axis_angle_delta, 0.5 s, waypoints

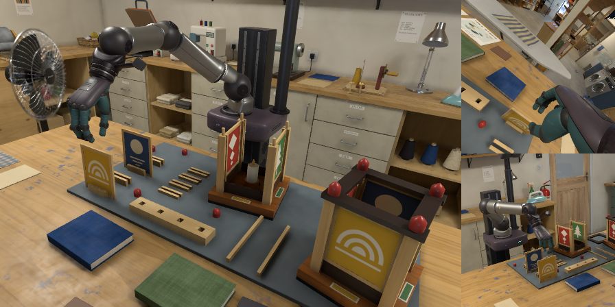R 733 -32 183, 0 1 -100, 100 5 0, 25, tips 15 27 124, 23 67 126, 6 67 125, -10 40 66, -21 39 60. Base. Camera 1188 608 493, -79 -44 -44, -50 86 5

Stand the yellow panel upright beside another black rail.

position: 0.6 -0.7 -4.1; rotation: -0.20 0.00 -0.98 2.5; gripper: 2.6; thumb: 0.0 0.0 0.1; index: 0.0 0.0 0.0; middle: 0.0 0.0 0.0; ring: 0.0 0.0 0.0; little: 0.0 0.0 0.0
base: 0.0 0.0 0.0
